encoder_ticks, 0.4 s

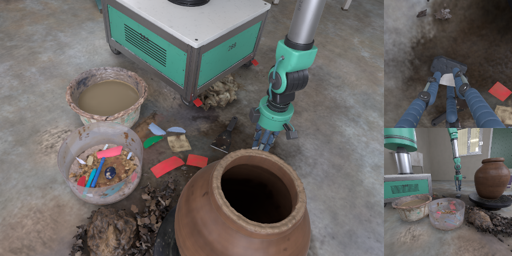R joints 24 94 16 62 -1 5 136, 616 -265 98, 5 -2 -100, 35 -94 4, 31. Torso joints 5. Camera 793 -916 855, -39 54 -74, 73 67 10
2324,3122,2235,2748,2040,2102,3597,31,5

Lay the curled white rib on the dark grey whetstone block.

2323,3168,2220,2699,2043,2119,3595,25,5
